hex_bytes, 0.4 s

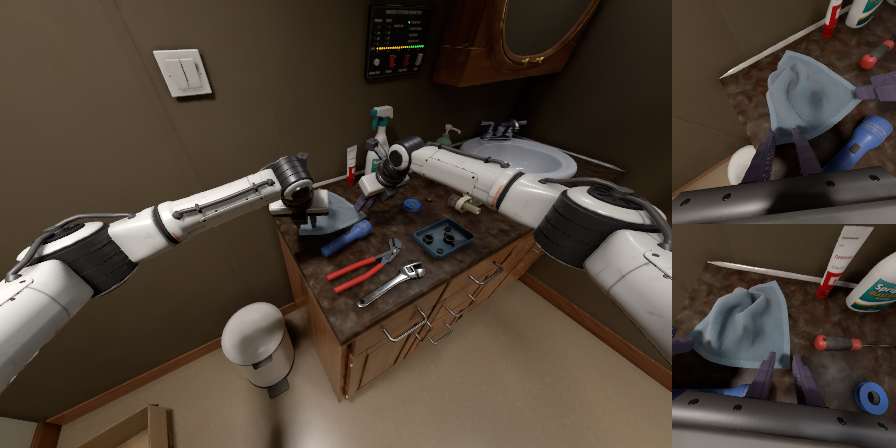R 86 431 564, -25 87 43, 87 0 49, 31. L -86 431 482, -3 87 50, 100 0 6, 32. Base. Head 0 42. Camera 1300, 0 67 74, 100 0 0

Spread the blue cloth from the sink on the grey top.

7B77E28CB7F27FF816C1A7C57E68DA800800800C0D800800800800800
